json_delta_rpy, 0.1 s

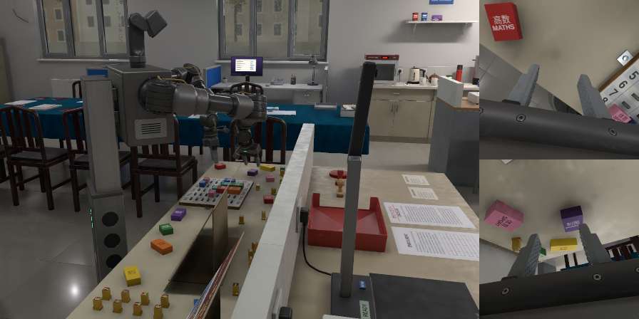R 589 99 80, 40 34 -85, -65 76 0, 54. L 450 239 79, 12 -2 -99, -16 -99 0, 54. Base. Camera -298 -1717 678, 40 88 -28, 91 -41 0

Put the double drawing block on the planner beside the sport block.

{"right": {"position": {"x": 6.2, "y": 12.2, "z": -2.4}}, "left": {"position": {"x": 12.9, "y": 18.6, "z": -1.3}, "rotation": {"roll": 0.1, "pitch": 1.3, "yaw": 3.8}}}
